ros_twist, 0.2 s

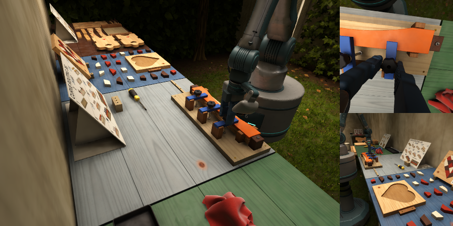R 398 5 103, 0 0 -100, 54 84 0, 35. Base. Camera 1054 260 597, -62 -53 -58, -66 75 3

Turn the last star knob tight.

twist: {linear: {x: 0.001, y: 0.002, z: 0.000}, angular: {x: 0.00, y: 0.00, z: 0.00}}
gripper: {position: 0.046}
cmd_vel: {linear: {x: 0.000, y: 0.000}, angular: {z: 0.00}}
